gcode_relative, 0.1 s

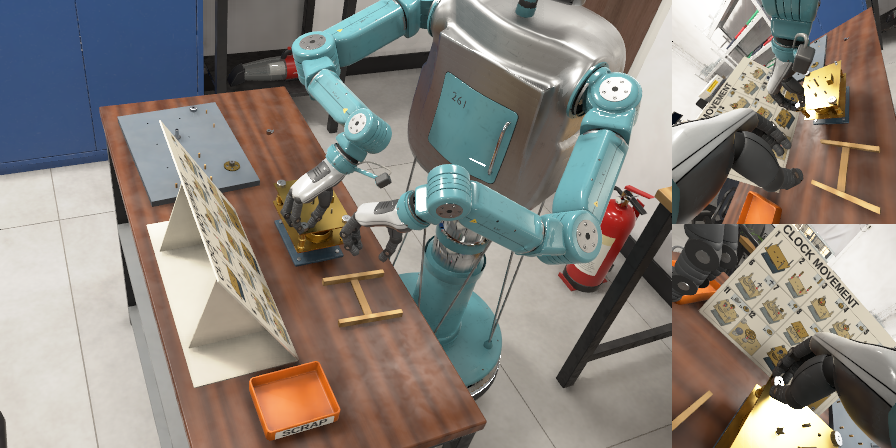R 565 -41 971, 5 -1 -100, 95 -31 5, 10, tips 15 34 124, 24 59 125, 6 60 125. L 559 124 1031, -1 0 -100, -42 91 0, 33, tips 16 -23 124, 21 -71 126, 4 -71 126. Base. Camera 1267 646 1892, -55 -48 -68, -73 67 12

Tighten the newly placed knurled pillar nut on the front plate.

T1 G91 G1 X0.0 Y0.0 Z0.0 A0.0 B0.0 C0.0 S14.4
T1 M100 (thumb) -0.1 -1.6 0.2
T1 M100 (index) 0.1 2.1 0.1
T1 M100 (middle) 0.0 1.9 0.3
T2 G91 G1 X0.0 Y0.0 Z0.0 A0.0 B0.0 C0.0 S33.9
